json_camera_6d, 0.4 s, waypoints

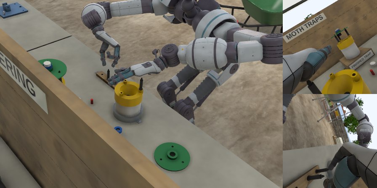R -174 -165 1812, -12 99 7, 96 14 -26, 15, tips 21 33 153, 23 83 155, 9 54 93. L -59 -22 1568, -47 81 35, 70 10 71, 34, tips 72 -128 92, 37 -174 124, 6 -190 126. Camera 1159, 8 -77 -64
{"right": {"position": [-0.174, -0.165, 1.812], "rotation": [0.264, -0.039, 0.964, 0.957, 0.137, -0.257], "gripper": 0.015, "thumb": [0.021, 0.033, 0.153], "index": [0.023, 0.083, 0.155], "middle": [0.009, 0.054, 0.093]}, "left": {"position": [-0.059, -0.022, 1.568], "rotation": [-0.537, -0.575, 0.617, 0.702, 0.101, 0.705], "gripper": 0.034, "thumb": [0.072, -0.128, 0.092], "index": [0.037, -0.174, 0.124], "middle": [0.006, -0.190, 0.126]}}

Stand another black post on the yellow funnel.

{"right": {"position": [-0.181, -0.122, 1.832], "rotation": [0.264, -0.040, 0.964, 0.957, 0.136, -0.257], "gripper": 0.010, "thumb": [0.021, 0.038, 0.153], "index": [0.023, 0.079, 0.155], "middle": [0.009, 0.054, 0.092]}, "left": {"position": [-0.059, -0.021, 1.568], "rotation": [-0.538, -0.575, 0.617, 0.702, 0.100, 0.705], "gripper": 0.034, "thumb": [0.072, -0.128, 0.092], "index": [0.038, -0.177, 0.120], "middle": [0.006, -0.189, 0.126]}}
